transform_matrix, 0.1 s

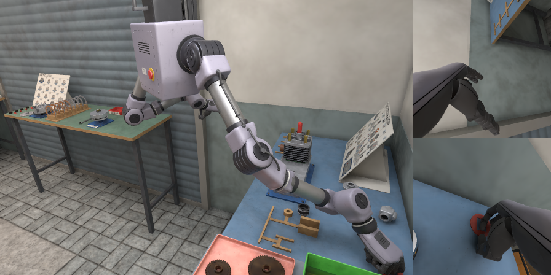R 298 -747 -2, 2 -4 -100, 14 -99 4, 2, tips 15 33 108, 22 56 110, 5 44 66, -12 40 58, -27 38 53. L 345 281 170, 24 63 -74, -96 26 -8, 96, tips 15 12 123, 26 -105 124, 5 -106 125, -16 -106 122, -40 -102 103. Base. Camera -389 -987 707, 43 80 -42, 87 -50 -6
right matrix: 0.990 0.143 0.015 0.298 0.143 -0.989 -0.038 -0.747 0.010 0.040 -0.999 -0.002; gripper: 0.002; thumb: 0.015 0.033 0.108; index: 0.022 0.056 0.110; middle: 0.005 0.044 0.066; ring: -0.012 0.040 0.058; little: -0.027 0.038 0.053
left matrix: -0.140 -0.961 0.238 0.345 -0.729 0.263 0.632 0.281 -0.670 -0.085 -0.737 0.170; gripper: 0.096; thumb: 0.015 0.012 0.123; index: 0.026 -0.105 0.124; middle: 0.005 -0.106 0.125; ring: -0.016 -0.106 0.122; little: -0.040 -0.102 0.103
base: 0.000 0.000 0.000

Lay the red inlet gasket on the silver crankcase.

right matrix: 0.990 0.142 0.014 0.297 0.143 -0.989 -0.038 -0.747 0.009 0.040 -0.999 -0.004; gripper: 0.000; thumb: 0.017 0.046 0.103; index: 0.021 0.043 0.102; middle: 0.005 0.044 0.064; ring: -0.011 0.041 0.057; little: -0.027 0.039 0.053
left matrix: -0.140 -0.961 0.238 0.344 -0.729 0.263 0.632 0.282 -0.670 -0.085 -0.737 0.170
